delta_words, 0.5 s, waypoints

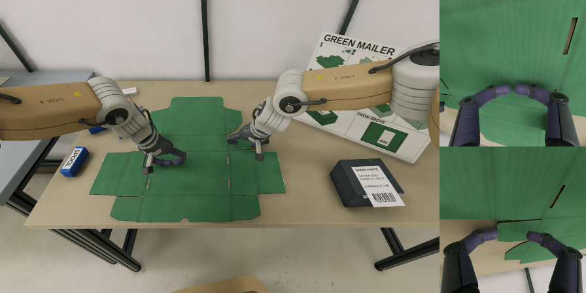R 80 523 465, -20 89 41, -98 -18 -9, 44, tips 0 -32 132, 0 30 131. L -146 530 386, 25 95 18, -97 25 4, 5, tips 0 11 129, 0 -11 130. Base. Head -10 49. Camera 1334, 0 76 65, 100 0 0

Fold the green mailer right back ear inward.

R left 15 up 38 near 1 ccw 5 tipleft 11 close 15t500507499i500500500 L right 1 down 12 near 1 tipright 1 open 11t500511508i500500500 B500500500
